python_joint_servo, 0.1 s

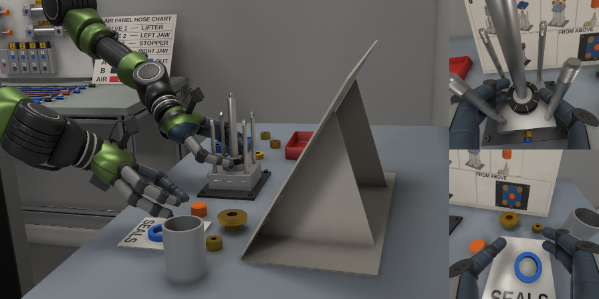R joints 20 -12 79 68 -60 1, 505 -239 60, 86 1 -51, 11 -98 17, 54, tips 0 -36 145, 12 35 146, -12 35 146. L joints -29 -5 72 63 -17 32, 535 -3 64, 87 -1 -50, -11 -98 -17, 43, tips 0 30 145, 12 -29 146, -12 -31 146. Torso joints 839. Base. Camera 836 -1016 387, -29 92 -28, 96 28 -5
right.servo_j([0.356, -0.216, 1.375, 1.192, -1.043, 0.026])
right.gripper.move(0.054)
right.move_thumb(0.000, -0.036, 0.145)
right.move_index(0.012, 0.035, 0.146)
right.move_middle(-0.012, 0.035, 0.146)
left.servo_j([-0.514, -0.080, 1.255, 1.100, -0.303, 0.554])
left.gripper.move(0.043)
left.move_thumb(0.000, 0.030, 0.145)
left.move_index(0.012, -0.029, 0.146)
left.move_middle(-0.012, -0.031, 0.146)
torso.move(0.839)
base.move(0.000, 0.000, 0.000)

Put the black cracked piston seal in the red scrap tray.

right.servo_j([0.422, -0.233, 1.349, 1.205, -1.081, -0.051])
left.servo_j([-0.512, -0.078, 1.252, 1.102, -0.304, 0.551])
left.gripper.move(0.026)
left.move_thumb(0.000, 0.022, 0.143)
left.move_index(0.012, -0.023, 0.145)
left.move_middle(-0.012, -0.022, 0.144)
